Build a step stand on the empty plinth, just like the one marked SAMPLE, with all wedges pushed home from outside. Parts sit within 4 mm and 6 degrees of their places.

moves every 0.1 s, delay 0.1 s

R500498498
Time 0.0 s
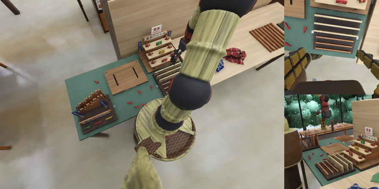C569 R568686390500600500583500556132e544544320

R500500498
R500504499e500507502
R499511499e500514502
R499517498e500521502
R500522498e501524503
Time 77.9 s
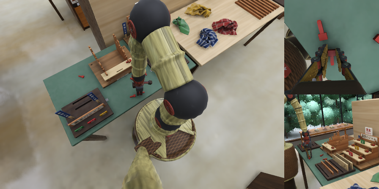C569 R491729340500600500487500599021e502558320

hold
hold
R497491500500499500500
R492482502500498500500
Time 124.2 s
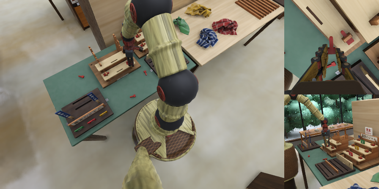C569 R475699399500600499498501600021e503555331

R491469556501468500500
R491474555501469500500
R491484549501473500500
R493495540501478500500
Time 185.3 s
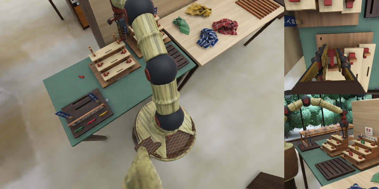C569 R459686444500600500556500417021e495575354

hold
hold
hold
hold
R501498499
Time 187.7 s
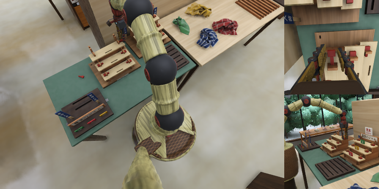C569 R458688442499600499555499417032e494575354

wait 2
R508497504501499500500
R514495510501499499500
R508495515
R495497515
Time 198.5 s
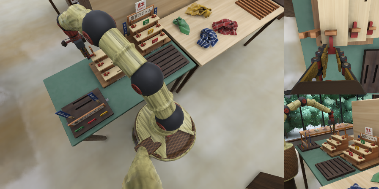C569 R393687398499600500556501417021e464574332

R505499501
R503499500
hold
hold
hold
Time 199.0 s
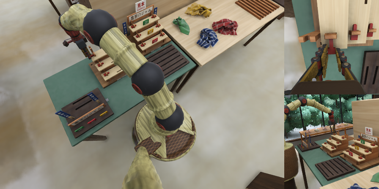C569 R394687399499600500556501417021e464574332

hold
hold
hold
R502500499500500500511
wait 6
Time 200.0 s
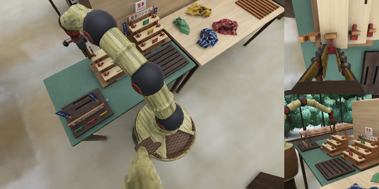C569 R394688399500600501556501417022e464574332

R501497500
hold
hold
hold
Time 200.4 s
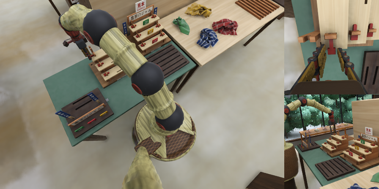C569 R394688399500600500556501417032e464574332

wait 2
R493497494
R486496490499500499500
R483497497
R488499509
R499499515
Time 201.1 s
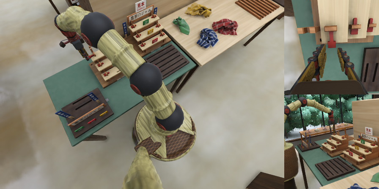C569 R390687397501600500556499417032e461576332

R510498514
R517497511
R517497509
R513498506
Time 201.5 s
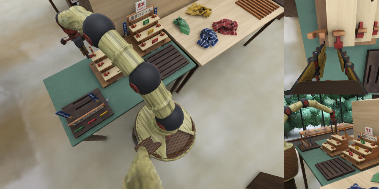C569 R392687403501600499556499417032e462578335

R509499505
hold
hold
R502498499
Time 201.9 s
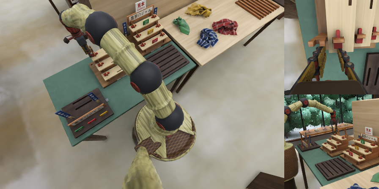C569 R395687405500600499556499417032e463578336

hold
hold
hold
R499491498
R497482497500500500496
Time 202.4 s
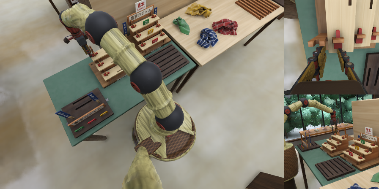C569 R395687405500600499556499417032e464577336

R497471497
R500467496
R502474488
R503486475
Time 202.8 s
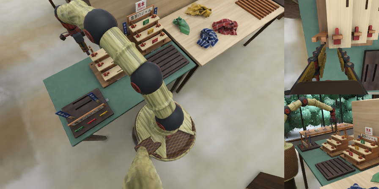C569 R394677403500600500556500417031e465572333

R503500457
R503506444
R504513435
R504516432
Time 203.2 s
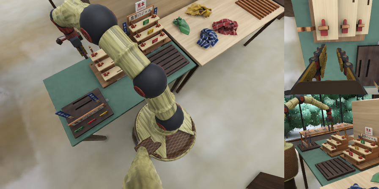C569 R394678386500600500556500417028e467563322

R504518432
R504519432
R504519432
R504519432
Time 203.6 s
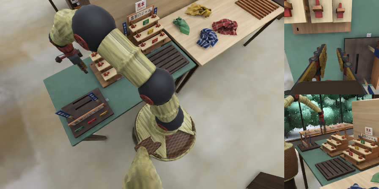C569 R395686359501600500556500417028e468557309

R503519432
R504520432
R504520432
R504519433
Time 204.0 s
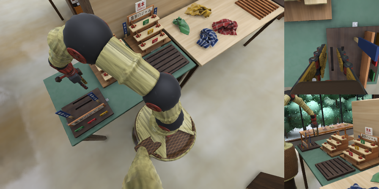C569 R396694332501600500556500417028e467555298

R504519433
R503518434
R503517441
R503513451
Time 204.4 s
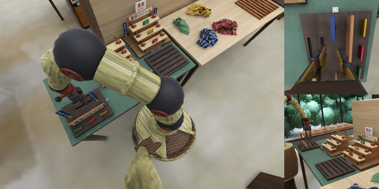C569 R396702306501600500556500417028e464556287

R502509466
R502505478
R501501490
hold
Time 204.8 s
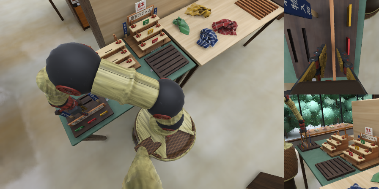C569 R397707294501600500556500417028e463557283

hold
R501498500
hold
hold
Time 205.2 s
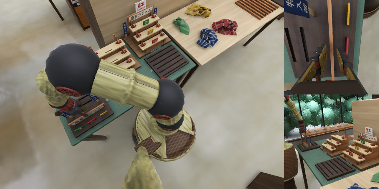C569 R397707293501600500556499417028e463557283

hold
hold
R501498500
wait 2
R501503499
R501508499501500501500
R501515499
R501519499
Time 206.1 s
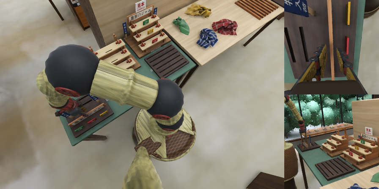C569 R396709293500600500556500417028e461559282

R502518499
R501513500
hold
R502501500
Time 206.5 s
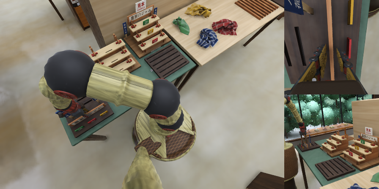C569 R396716293500600500556500417028e458562283

hold
R502498500500500500472
hold
hold
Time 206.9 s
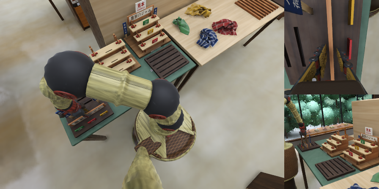C569 R397716293500600500556500417028e458562283

hold
hold
hold
hold
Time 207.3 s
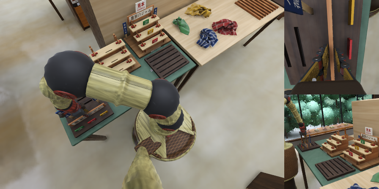C569 R397716293500600500556500417013e458562283

hold
hold
hold
hold
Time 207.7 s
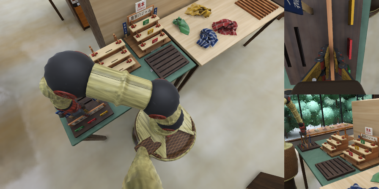C569 R397716293500600500556500417009e458562283

hold
R501489499
R501477500
R501459500
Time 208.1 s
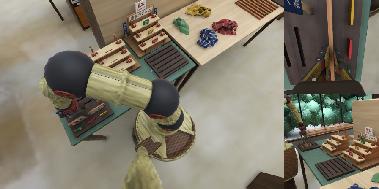C569 R397715293500600500556500417009e459562283

R501445500
R501435499
R501430499
R501431501
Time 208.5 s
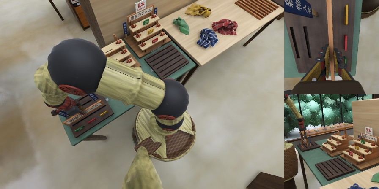C569 R396693293499600500556501417009e472548281

R501433504
R503442513
R505451523
R508462539
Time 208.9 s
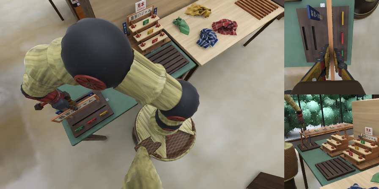C569 R396671295499600501556501417009e482541280

R509468553
R511479563
R511486567
R512494568
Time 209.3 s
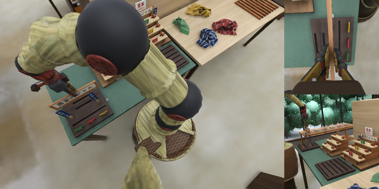C569 R399658314500600499556500417009e487538286

R512497569
R513500569
R513501570
R513502570
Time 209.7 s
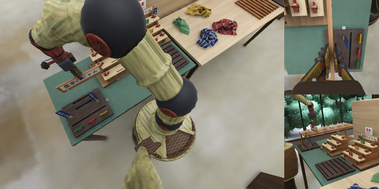C569 R404657341500600499556499417009e486540295

R513502570
R512501570
R512501569
R512501569
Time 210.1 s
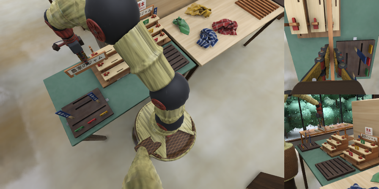C569 R409658371500600499556499417009e482547312

R513502569
R513502570
R513502569
R512503569
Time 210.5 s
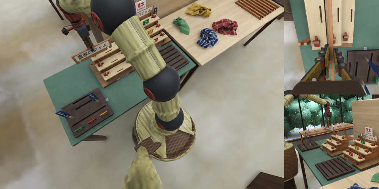C569 R413659395500600499556499417009e480553323

R512504566
R511505558
R509505548
R507505533
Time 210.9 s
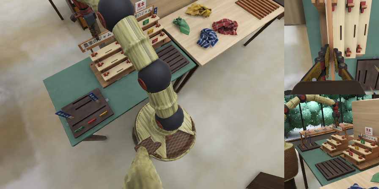C569 R418661423500600499556499417009e478569341

R504505520
R502503509
hold
hold
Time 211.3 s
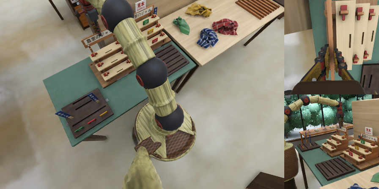C569 R419664431500600500556500417009e477573345

hold
R502498499
R502500500
R503502500499499500500
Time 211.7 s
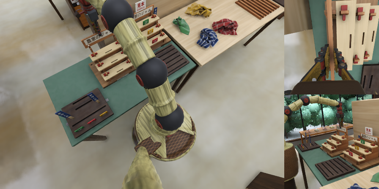C569 R419664431500600500556500417009e477573345

R503507499
R502513499
R502518499
R502519499
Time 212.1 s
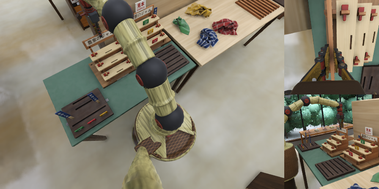C569 R419668431500600499557499418009e477574346

R502517499
R502515499
R502511499
hold
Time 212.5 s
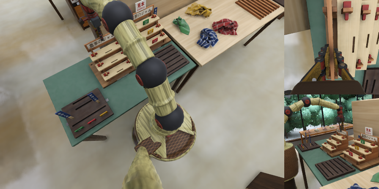C569 R419676431500600500557500418009e477576347

hold
hold
R502500499499500500519
hold
hold
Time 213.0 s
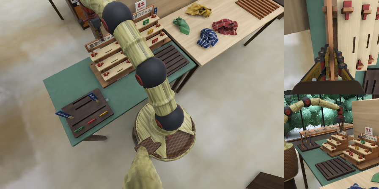C569 R419676431500600499557499418009e476577348

hold
R502500499500500500500
hold
hold
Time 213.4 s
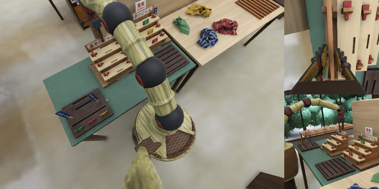C569 R419677431501600499557499418025e476577347

hold
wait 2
R501488499
R501478499500500500496
R501469497
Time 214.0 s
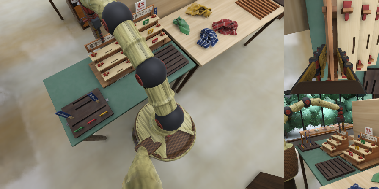C569 R419674431501600499557499418028e477576346

R501470492
R498478480
R494489466
R490501449
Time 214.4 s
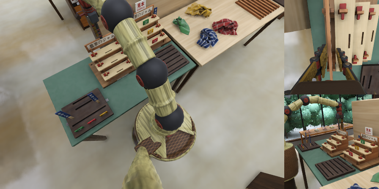C569 R418665426500600499557499418024e477569341

R488508439
R487513433
R488517433
R488519434
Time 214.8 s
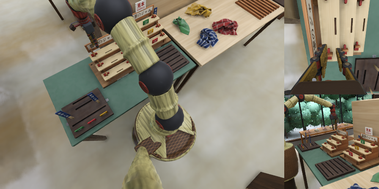C569 R413669402501600500557500418024e477559327

R488520435
R487519435
R488519435
R488519434
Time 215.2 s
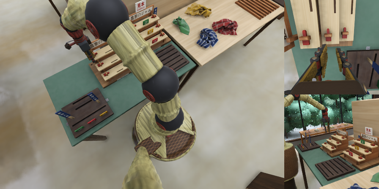C569 R408677380501600500557500418024e476555318

R488520434
R488520434
R488520435
R488520435
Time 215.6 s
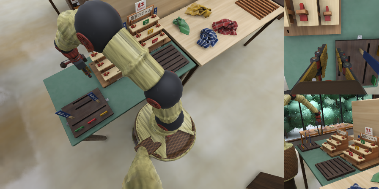C569 R402685354501600500557500418024e473553308

R487520434
R487520434
R488520434
R488520435
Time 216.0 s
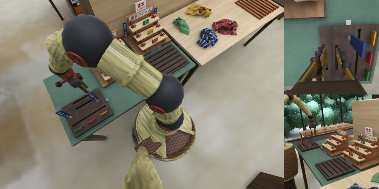C569 R397694328501600500557500418024e468554297

R487519435
R487520434500500501500
R488520434
R488520434
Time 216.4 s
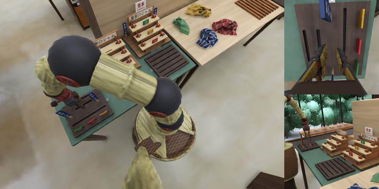C569 R390704299501600501557500418024e460559283

R488519437
R489517444
R491513454
R494509467
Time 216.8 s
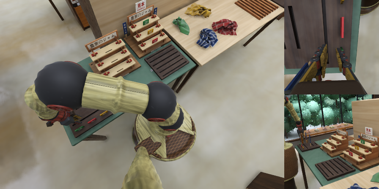C569 R386711278501600501557501418024e455563275

R496505479
R498501490
hold
hold
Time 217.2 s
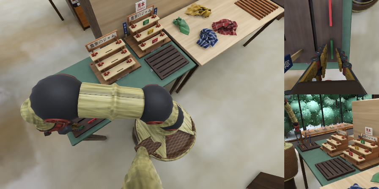C569 R384714268501600501557500418024e453565270

hold
R502503500
R502508500499501500500
R502514500
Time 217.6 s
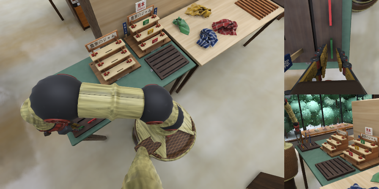C569 R384715268500600500557500418024e452566270

R501516500
R501515500
R501510500
R502504500
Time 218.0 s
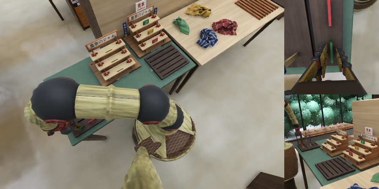C569 R384722268501600499556499417024e449570270

R502500500
hold
R501498500500500500476
hold
